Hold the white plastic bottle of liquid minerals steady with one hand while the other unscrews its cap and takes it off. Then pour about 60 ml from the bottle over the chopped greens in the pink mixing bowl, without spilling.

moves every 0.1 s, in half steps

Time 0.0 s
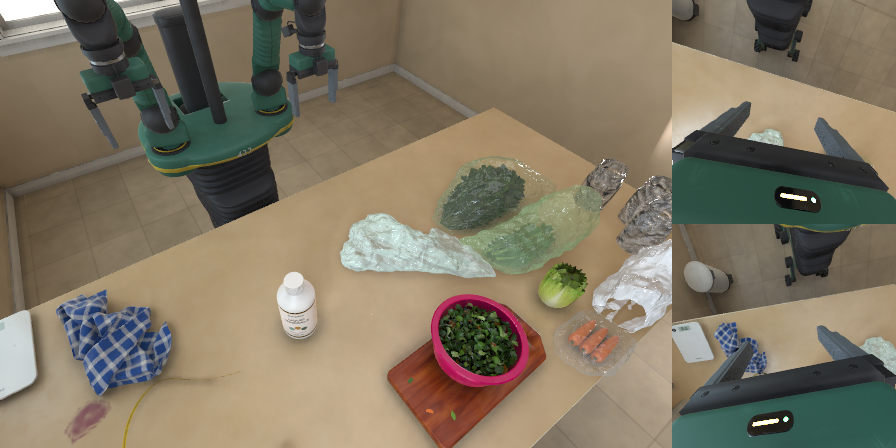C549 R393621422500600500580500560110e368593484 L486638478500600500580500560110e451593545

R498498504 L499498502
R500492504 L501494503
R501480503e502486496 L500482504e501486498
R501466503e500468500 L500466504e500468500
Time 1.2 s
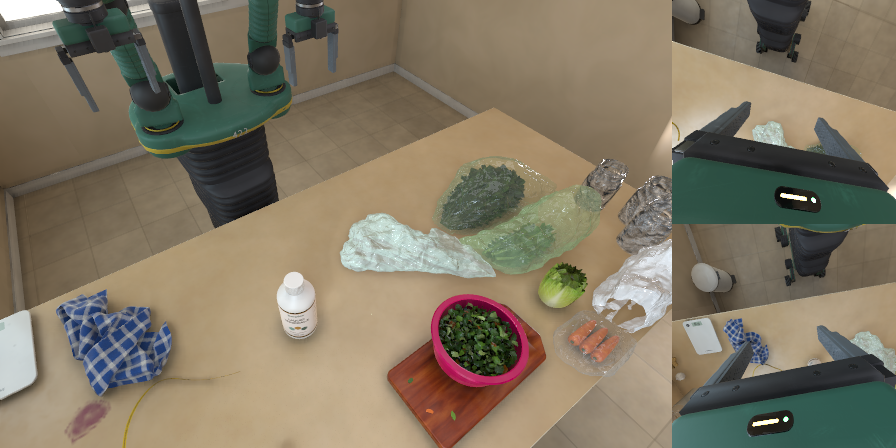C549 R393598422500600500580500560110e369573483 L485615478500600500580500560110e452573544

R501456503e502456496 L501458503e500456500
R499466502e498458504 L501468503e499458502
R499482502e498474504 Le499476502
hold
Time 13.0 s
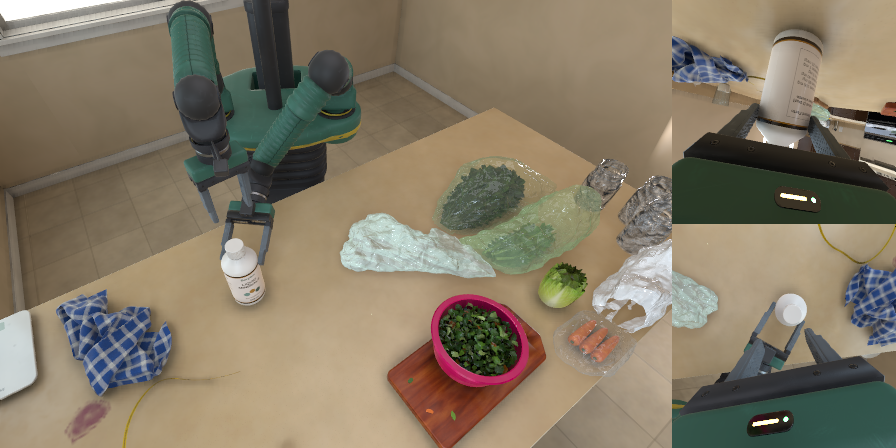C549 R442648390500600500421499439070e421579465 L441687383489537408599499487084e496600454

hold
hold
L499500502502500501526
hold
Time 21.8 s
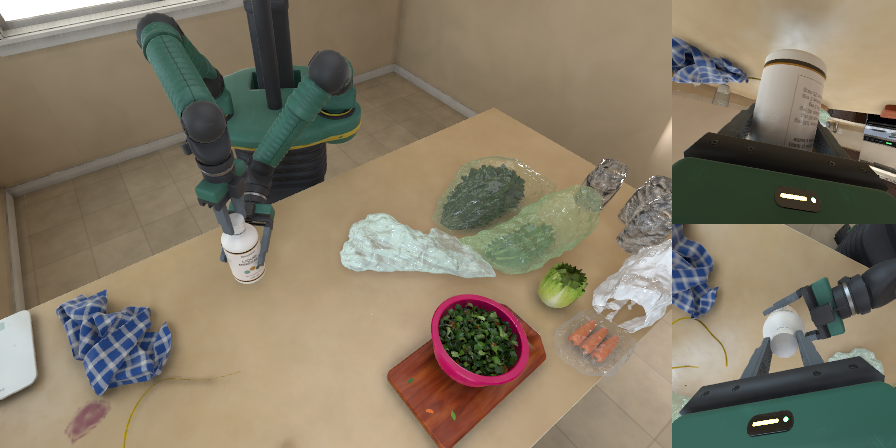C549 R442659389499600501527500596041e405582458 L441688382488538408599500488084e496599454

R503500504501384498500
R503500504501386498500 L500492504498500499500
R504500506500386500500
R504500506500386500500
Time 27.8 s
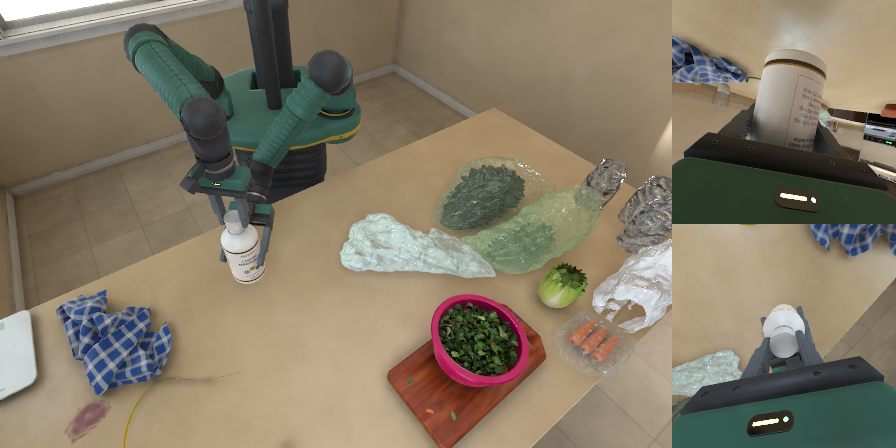C549 R442658389500600500402500518041e398586455 L441688382489538408599500488084e496599454

L500494504
R501494503
R501484503
R500472504
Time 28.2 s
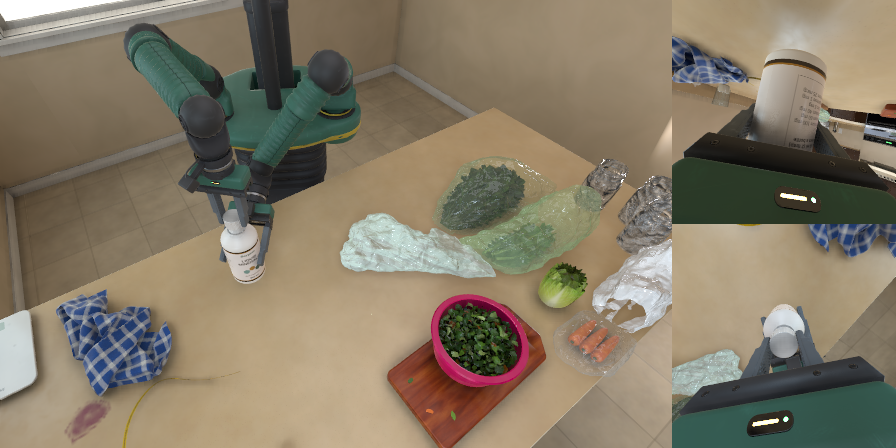C549 R442656389500600500402500518041e399586455 L441688382489538408599500488084e496599454

R494456504
R481448506
R456470507e476494508
R435500510e456492512 L503494504
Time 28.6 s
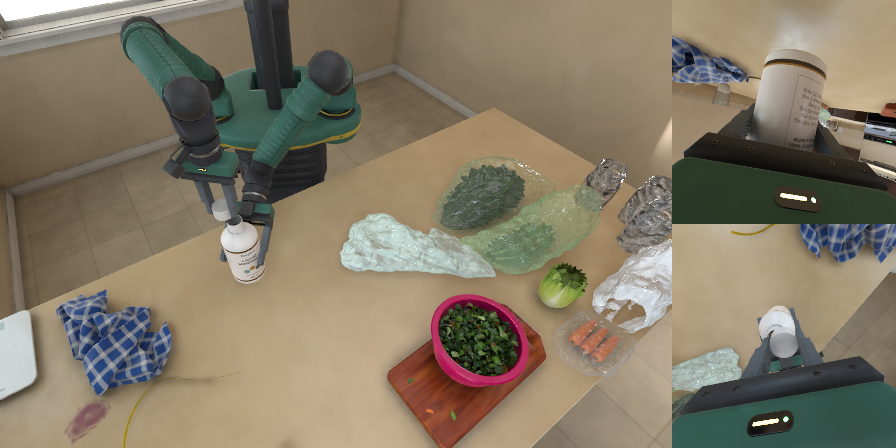C549 R436650390500600500402500518041e397584457 L441688383489537408599500488084e496600454

R428528509 L508490502
R436544508 L517484497501498498500
R454558506 L534474495502496496500
R470568505 L551462492501494494500e529468519
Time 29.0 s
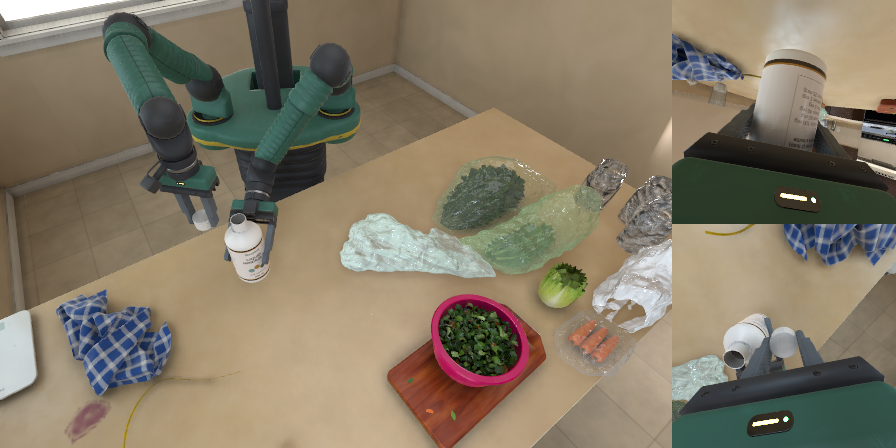C549 R424660391500600500402500518041e387583460 L446684381491539408599498489084e498597455

R485574504 L572448487500492491500
R494576504 L585440482501490489500
R500576504 L592436481503490490500
R502576505 L597436481504488488500
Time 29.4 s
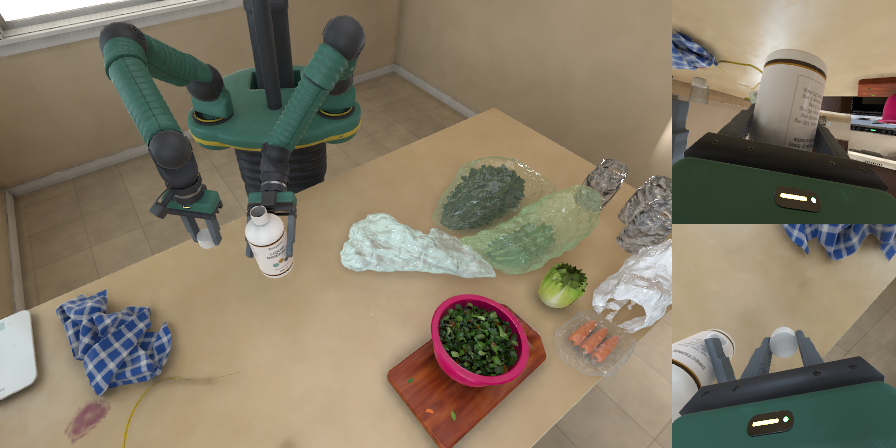C549 R422677391500600501402499518041e385586457 L463673377500541409599491496084e505585464

R501576503 L601440481502488487500
R501578503 L602448480500488487500
R501578503 L605458479502488487500e524476532
R501576503 L609466479503486486500e523484525
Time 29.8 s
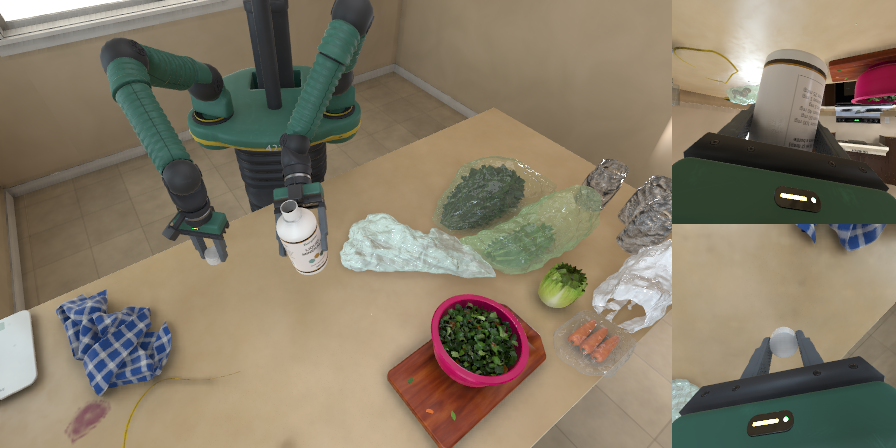C549 R422695391500600501402500518041e384592452 L485664372512542410598481504084e510577473

R501576503 L612474478503486486500
R501574503 L612482478503486486500
R501566503 L614486479503486486500
R501556503 L611488480503486486500
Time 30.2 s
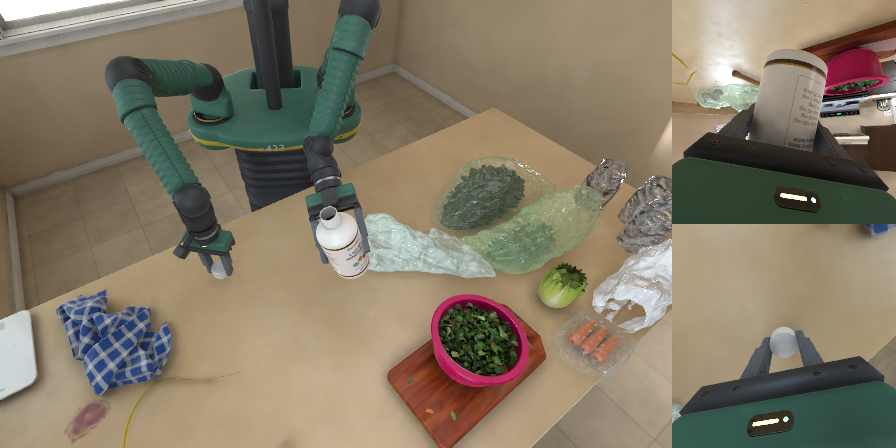C549 R422710391500600501402499518041e385600447 L509661367525542413595471513084e513575476

R501544503 L613490481503486486500
R501532503e498528486 L611490480503488486500
R498522504 L611488480503488486500
R498512504 L605490483503488486500e524520488
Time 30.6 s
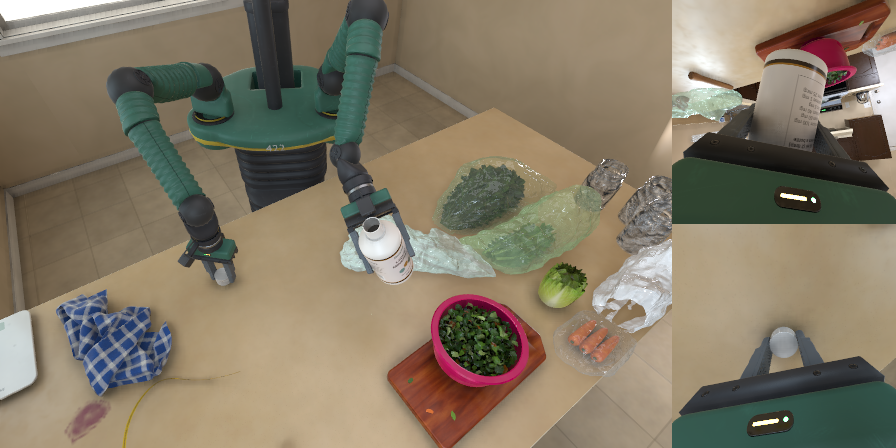C549 R422718391500600500402500518041e385605445 L532660361537541416590461520084e517577475

L564490492500492491500
L522492500
hold
hold
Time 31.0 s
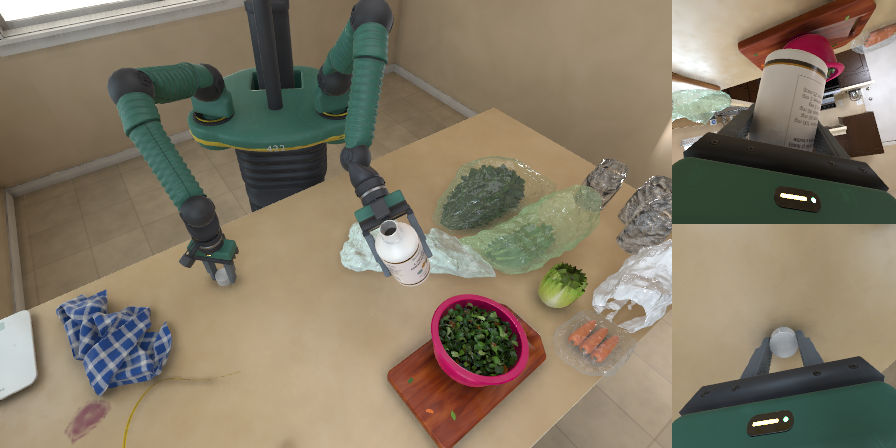C549 R422718391500600500402500518041e385605444 L538660360540540417588459523084e520579474

hold
hold
R497496501
L496494504
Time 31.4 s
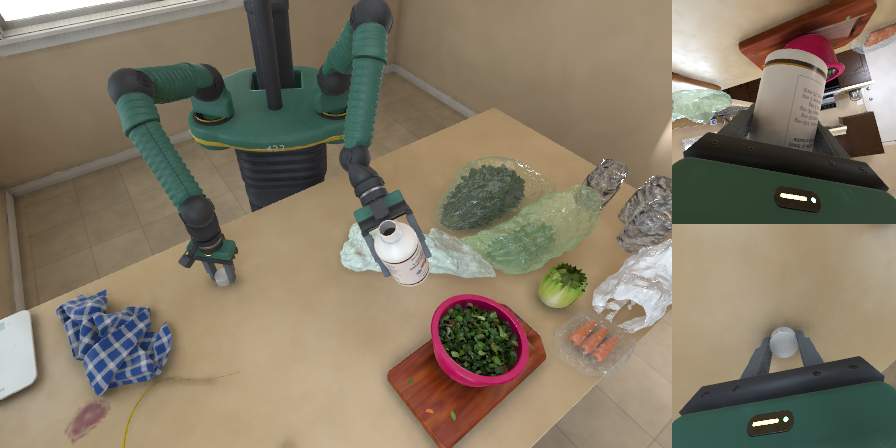C549 R422718391500600500402500518041e385605444 L538660360540540417588459523084e520579474

L496494504501500498500
hold
hold
hold
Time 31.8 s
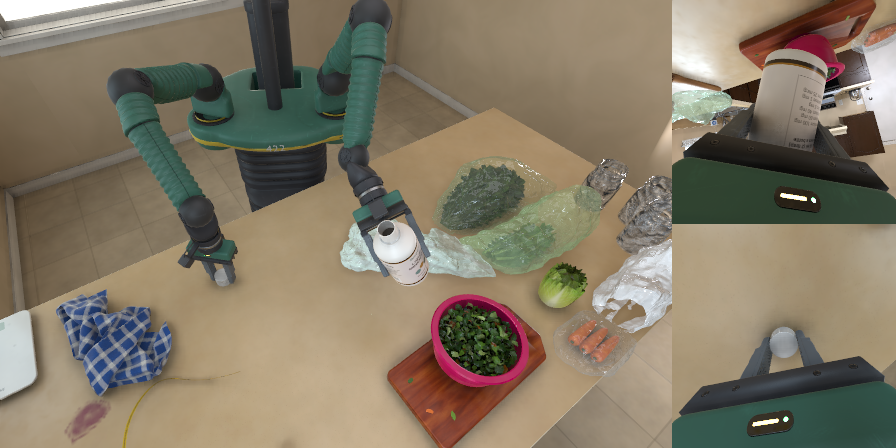C549 R422718391500600500402500518041e385605444 L537660360540540417588458522084e519579474

L546492494501494494500
L591490483504490488500
L614490479503488486500
R502498501 L615490482503486486500
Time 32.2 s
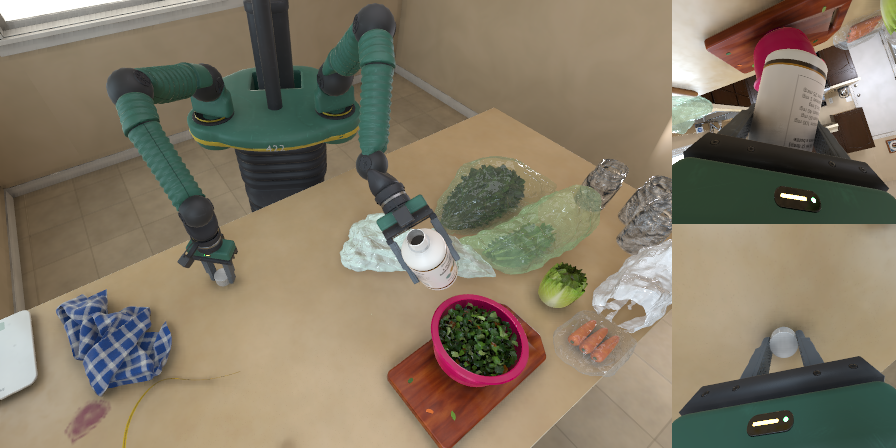C549 R422718391500600500402500518041e385605444 L555659356549538421583451528084e522582471

L613486481503486486500
L610486482503486486500e525538472
L610486482504488484500
L612486482504488484500
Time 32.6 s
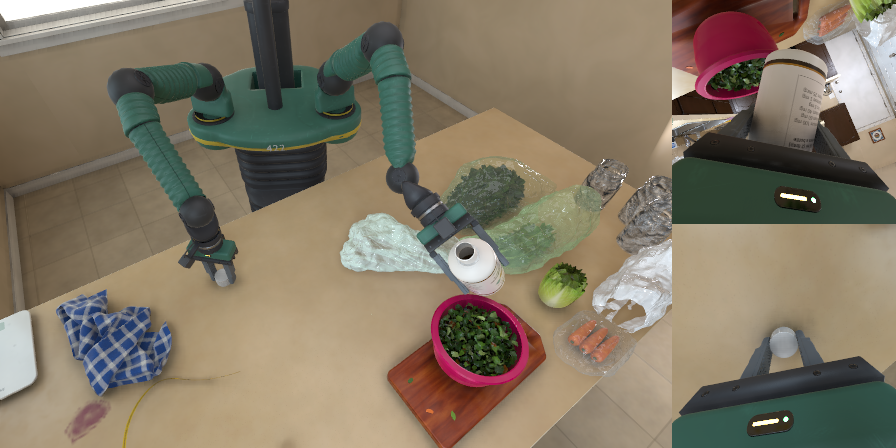C549 R422718391500600500402500518041e385605444 L579658351559534427574442533084e526589466

L612488482504486484500
L609490483505486482500
L600496488506488479500
L589502493509492473500
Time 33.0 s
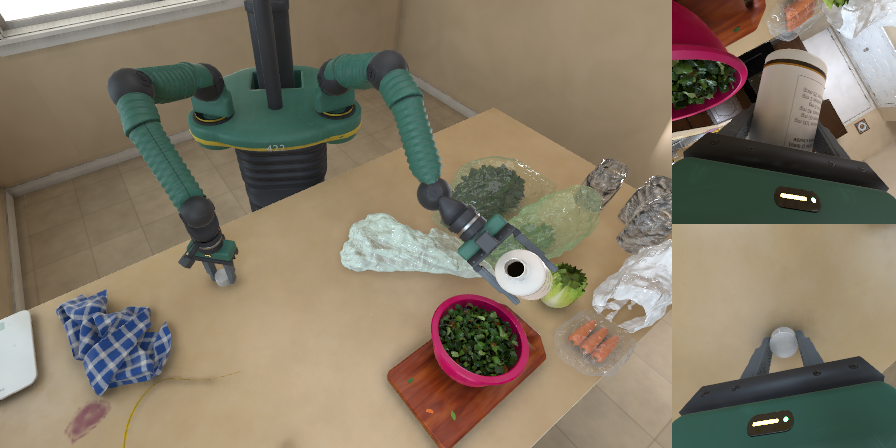C549 R422718391499600500402499518041e385605444 L602658346570529434563432537084e530601459

L563510500513494471500
L538516508514496471500
L519516512516498472500
L511512514516500472500
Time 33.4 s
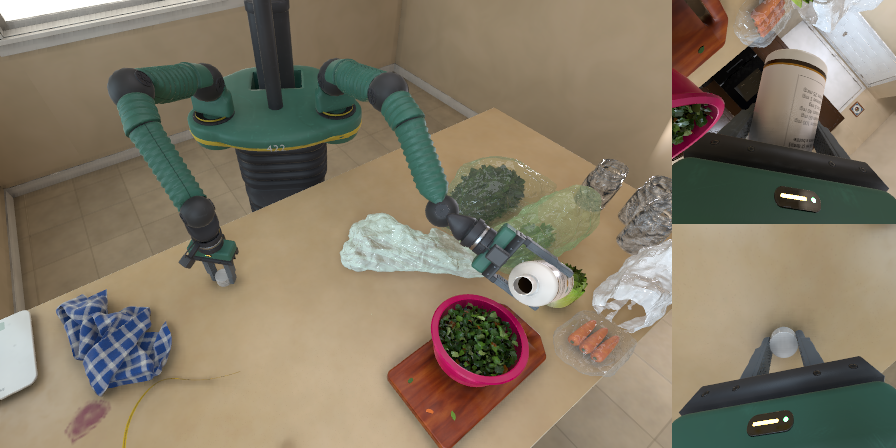C549 R422718391499600500402499518041e385605444 L610663347576521439547417529084e531612454

L504508513518500473500
L507502513518500473500
L506496510515500474500
L503494508513500478500
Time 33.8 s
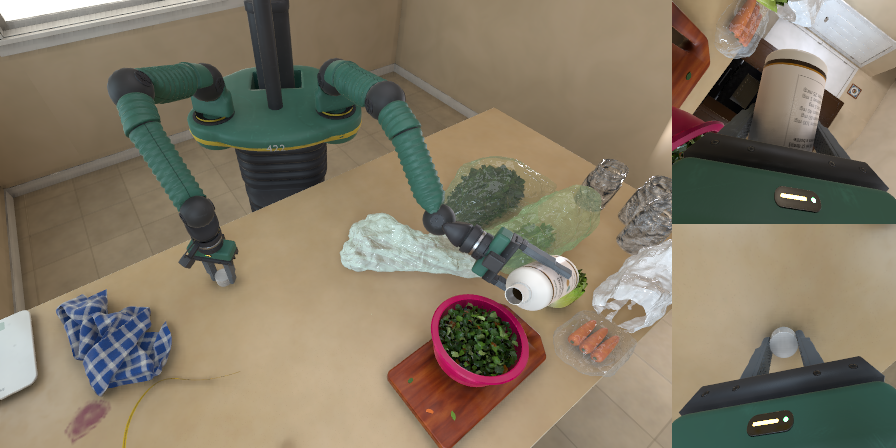C549 R422718391499600500402499518041e385605444 L612664348579514440530407519084e529617452

L501492507512500481500
L499490506510500485500
L498492508505500489500
R496496503500500500527 L497492505504500493500
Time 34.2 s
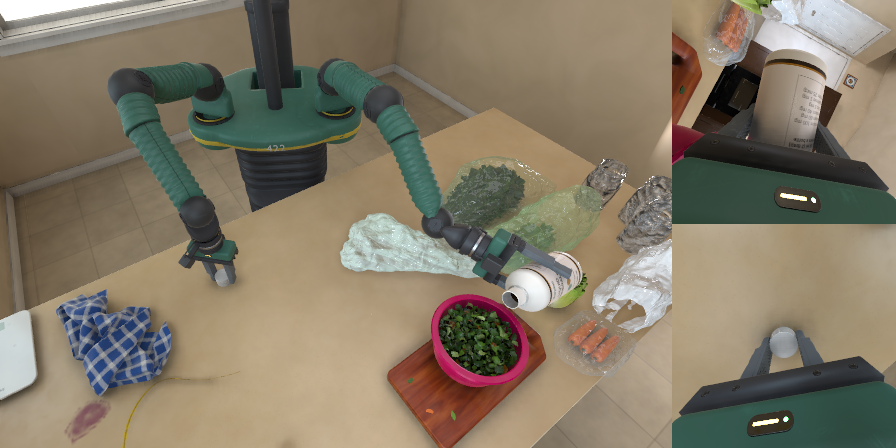C549 R422718391499600500402499518041e385605444 L613664349580510441521403513084e528619451

L497494505
hold
hold
hold
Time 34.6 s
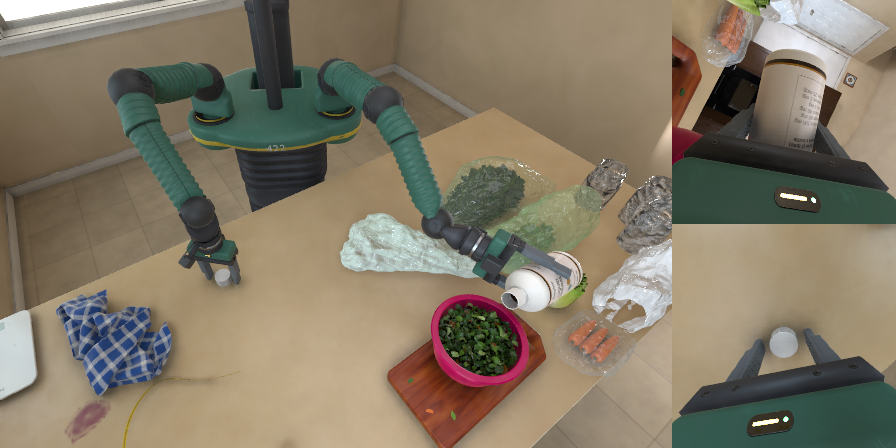C549 R422718391499600500402499518068e385605444 L613664349580509441520403512084e528619451

hold
hold
hold
L496490504
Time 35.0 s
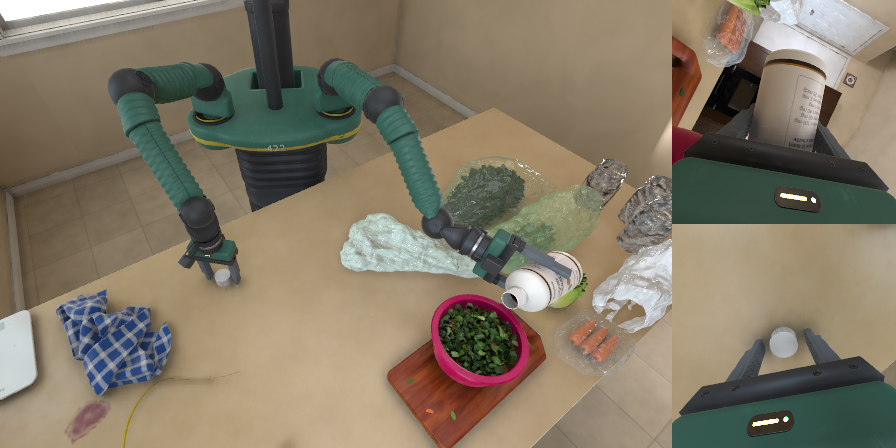C549 R422718391499600500402499518068e385605444 L613664349580509441520403513084e528619451

hold
R496498504
hold
R496496503
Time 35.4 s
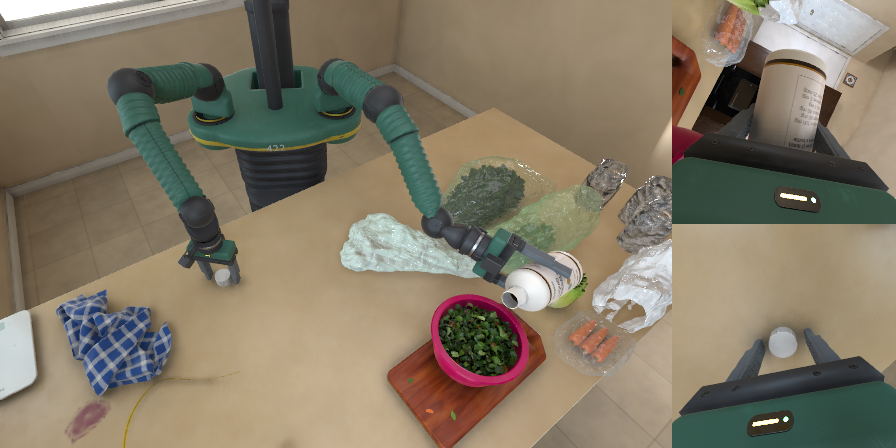C549 R422718391499600500402499518068e385605444 L613664349580509441520403513084e528619451

hold
R499488502 L497492505501500498500
R498474504 L497492505503500495500
R498448504 L497488505506500487500
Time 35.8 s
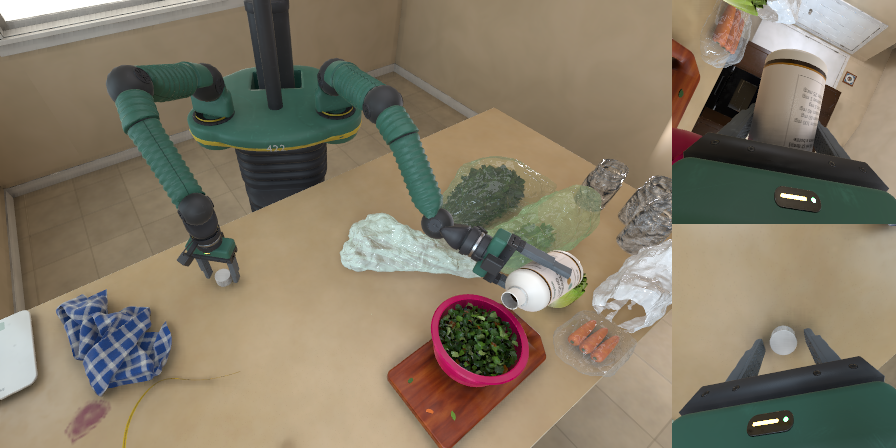C549 R422715391499600500402499518068e385604445 L613664349581508441518402511084e528619451

R498420504 L497486505511500483500
R498398504 L497482505513500479500
R496388504 L496480504513500479500
R496384504 L494480504512500481500
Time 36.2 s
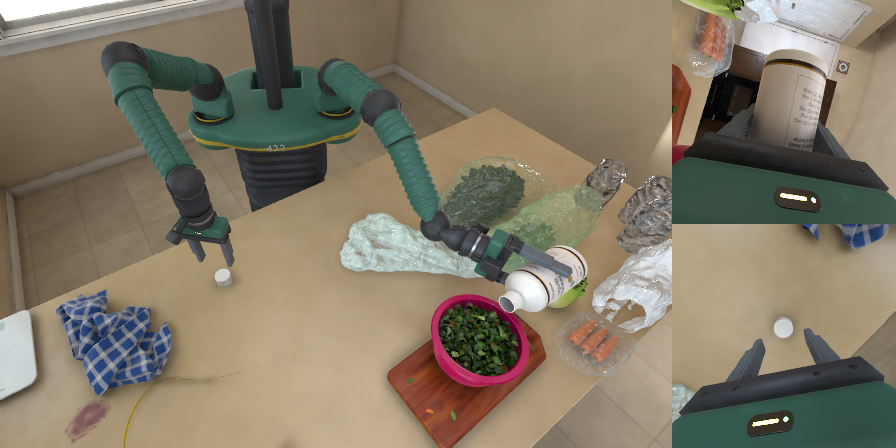C549 R422694391499600499402499518068e384594451 L613662349581502442504400502084e527621450

R495384506 L494484504507500486500
R492386512 L496488504504500491500
R487388518
R478394531
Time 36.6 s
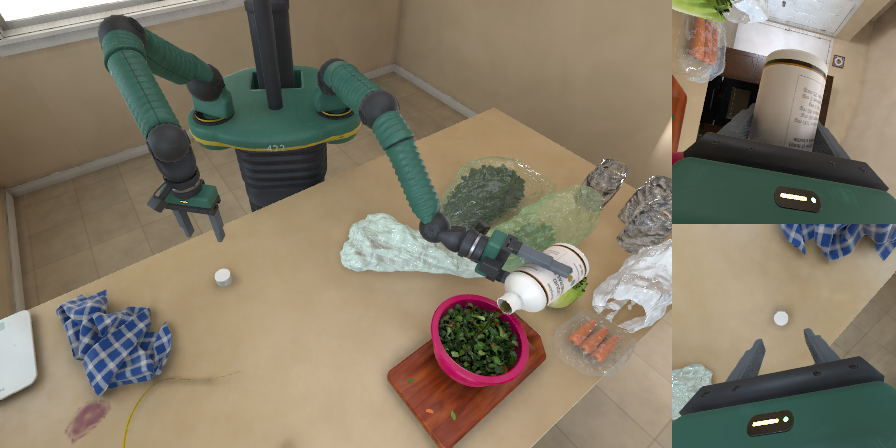C549 R420670393499600499402500518068e384584460 L613661349581500442499400499084e526621450

R466404546
R460420554
R461438552e483468552 L496490504501500498500
R468458542
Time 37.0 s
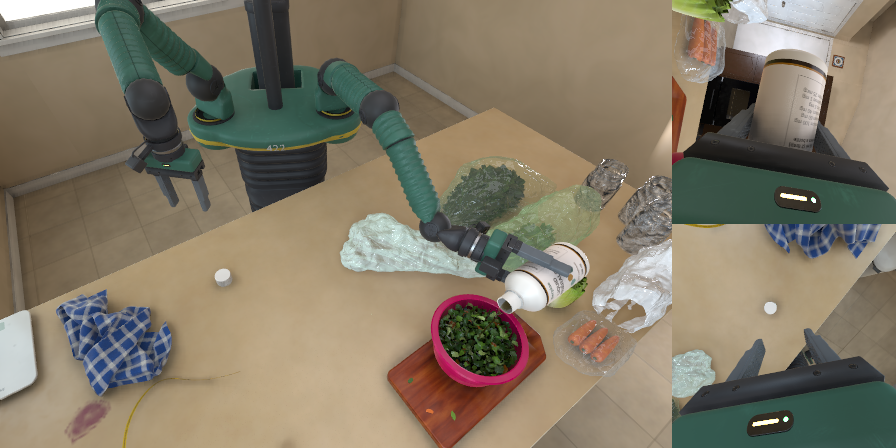C549 R414655403499600499402500518068e381574473 L613660349581499442498400498084e526621450

R477474529
R486484515
R492492507
L496494503501500498500
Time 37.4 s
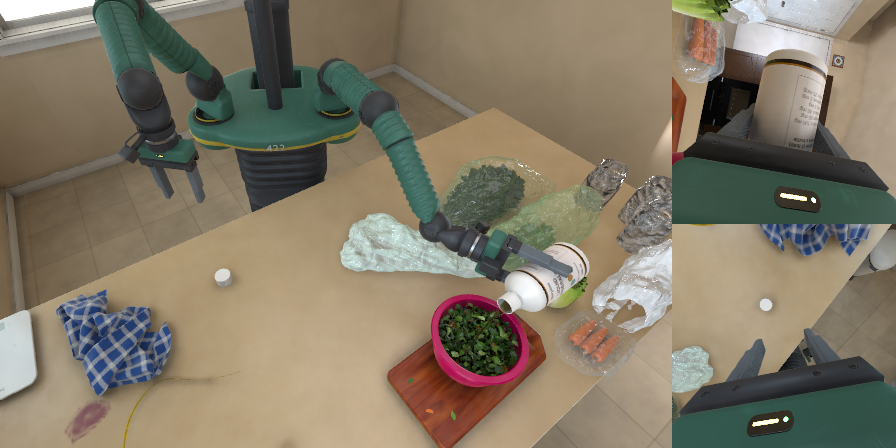C549 R411653405499600500402500518068e381571477 L613660349581499442498400498084e526621450

hold
hold
hold
L498490504
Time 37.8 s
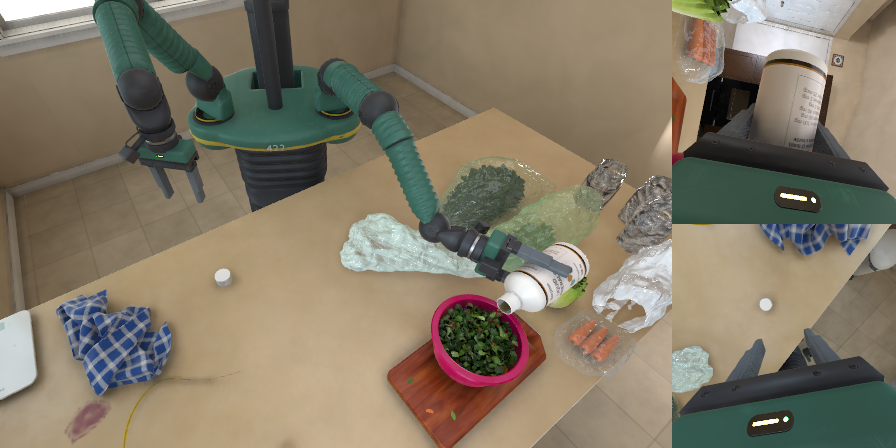C549 R411653405499600500402499518068e381571477 L612660349581499442497400498084e526622450

L498490504501500498500
hold
L496494504
L496496504497500501500
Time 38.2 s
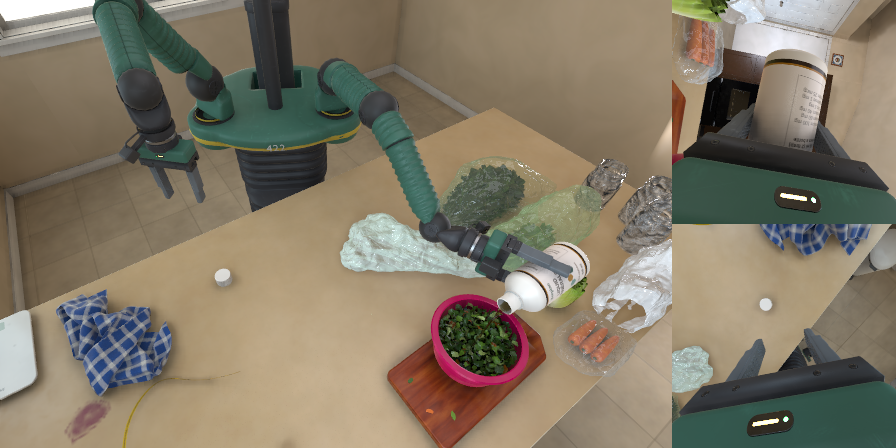C549 R411653405499600500402499518068e381572477 L612660349581499442497400497084e526622450

L497498505495500506500
L500504504492500512500
L500506504491500513500
L499508506490500515500
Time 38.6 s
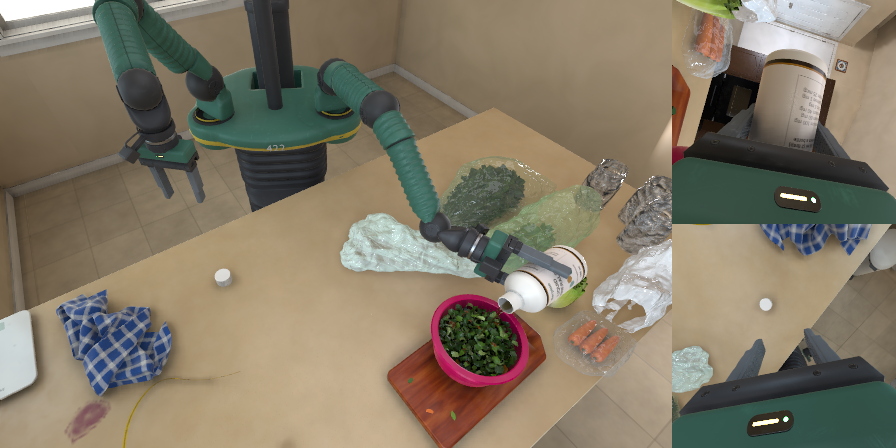C549 R411653405499600500402499518068e381572477 L613662349581502442505400503084e526621450

L497506505490500515500e513500505
L496506503490500515500
L498506504490500515500
L498504504492500512500
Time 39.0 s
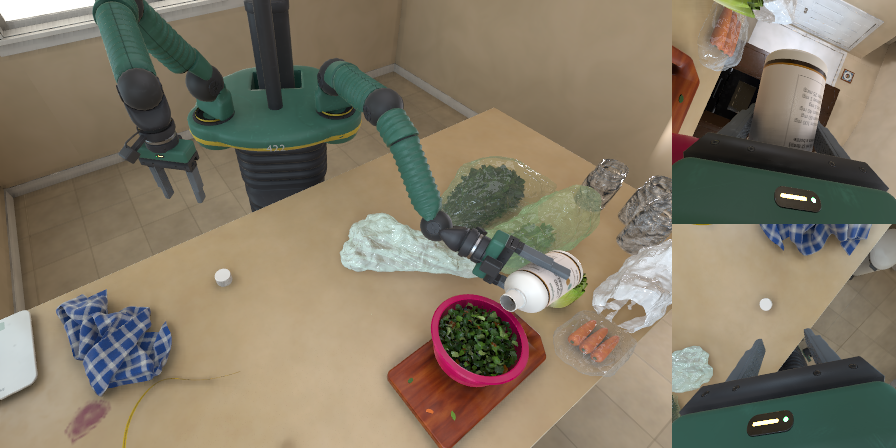C549 R411653405499600500402499518068e381572477 L613665349581507442517402510084e528621451

L496500504496500507500
L496496504498500504500
hold
hold
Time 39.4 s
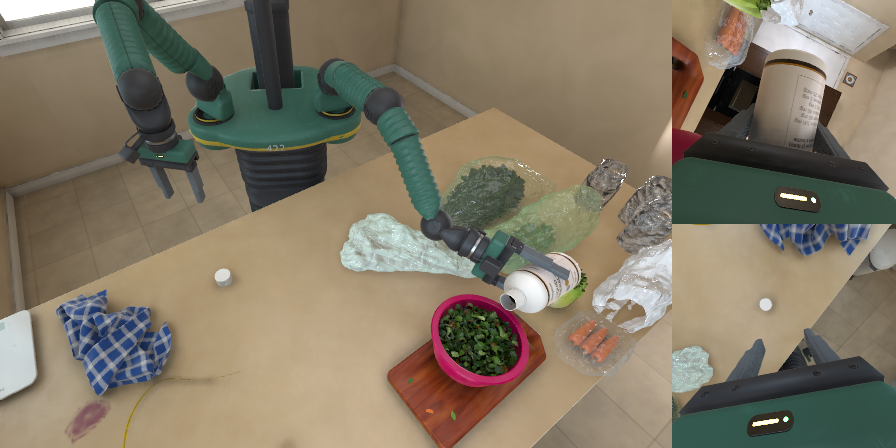C549 R411653405499600500402499518068e381572477 L613666349581509441519403512084e529620451

hold
hold
L496492503496500503500
L495490502495500506500
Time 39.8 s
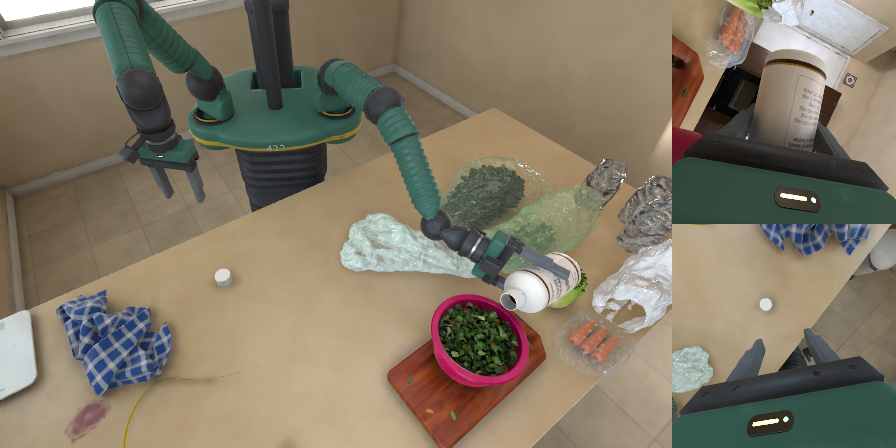C549 R411653405499600500402499518068e381572477 L613665349580509441521403513084e529620451

L493490501491500513500
L492488503487500521500
L489482499483500525500
L487476498481500529500
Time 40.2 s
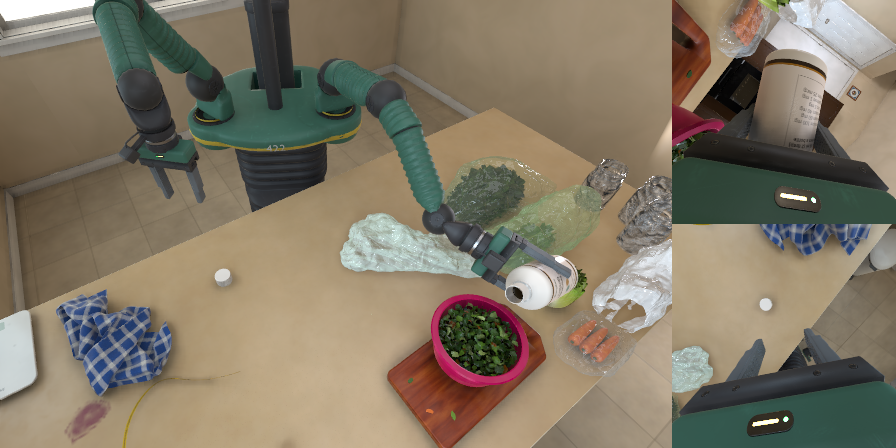C549 R411653405499600500402499518068e381572477 L611664348578516440536410523084e530616453

L484464496480500530500
L481454497480500530500
L466450496483504529500
L446454495485508530500
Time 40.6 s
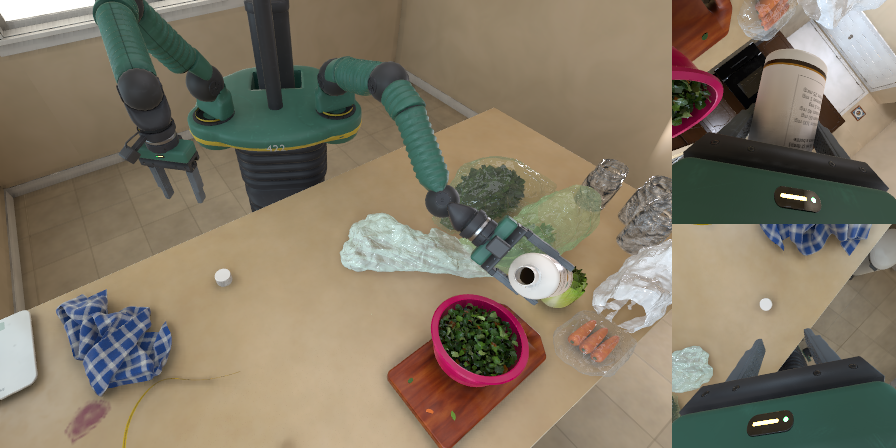C549 R412653405499600500402499518068e381572477 L606656346573525436556424533084e531607457

L418466499487512529500
L396482502491514527500
L382496503493518523500
L381504505496520521500e491458527
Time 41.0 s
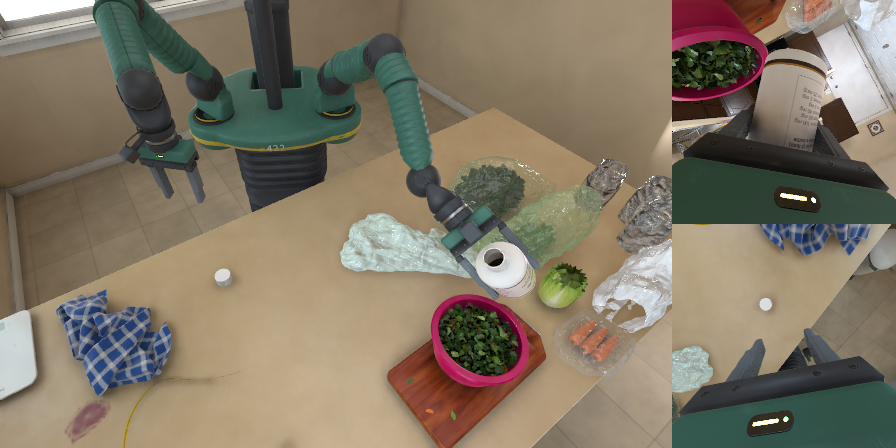C549 R411653405499600500402499518068e381572477 L585654346559534427573439531084e527594463

L381508505496520521500e496466525
L381508505496520521500
L381508505497520519500
L381508505497520519500
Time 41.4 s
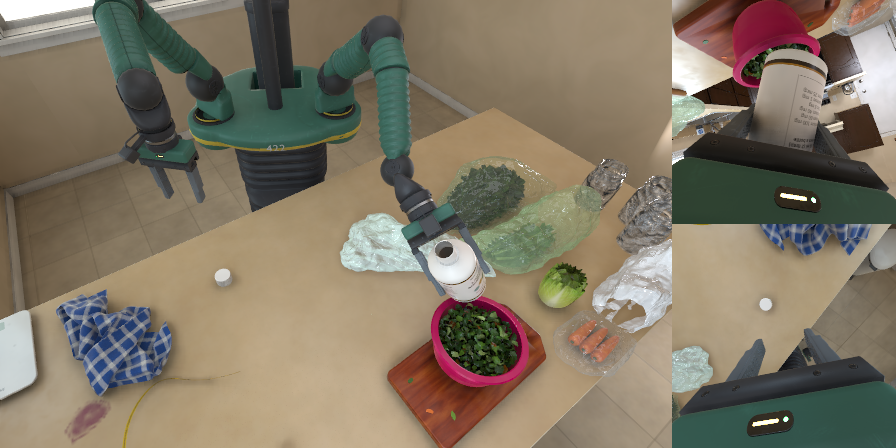C549 R411653405499600500402499518068e381572477 L560656347543539419585451521084e526587468

L378508506497520519500
L380508507496522521500e505492512
L380508507496522521500e512498508
L380508507496520521500e510502503
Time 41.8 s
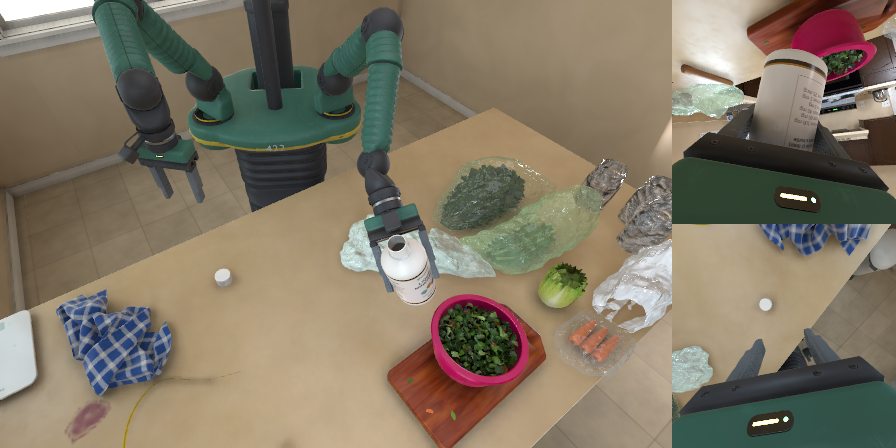C549 R411653405500600500402500518068e381572477 L536658348524542413593465509084e526584471

L380508507497520519500e508506497
L380508507497520519500
L380506507496520521500
L379506509496522521500
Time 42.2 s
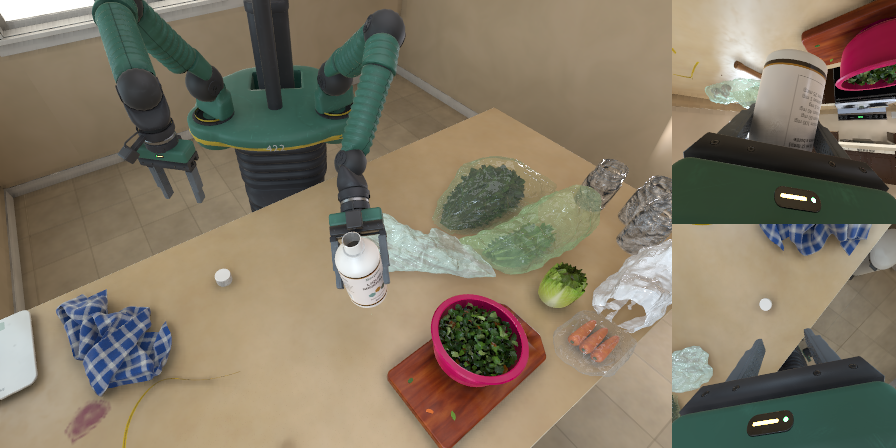C549 R411653405500600500402500518068e381572477 L510661349506543410598480497084e528585471

L381506510496522521500
L382506508496520521500
L384516509496520521500e517544471
L391530508495520518500e522558464
